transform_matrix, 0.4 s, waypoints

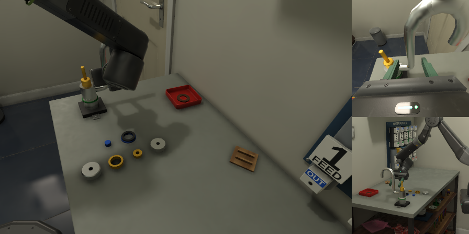R 613 27 128, 24 83 -50, 96 -28 0, 58. Base. Camera 324 -521 481, 58 48 -66, 68 -73 7
matrix: 0.143 0.959 0.243 0.613 0.483 -0.282 0.829 0.027 0.864 -0.001 -0.504 0.128; gripper: 0.058
base: 0.000 0.000 0.000

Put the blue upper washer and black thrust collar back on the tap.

matrix: 0.480 0.804 0.351 0.587 0.478 -0.575 0.664 -0.069 0.736 -0.151 -0.660 0.183
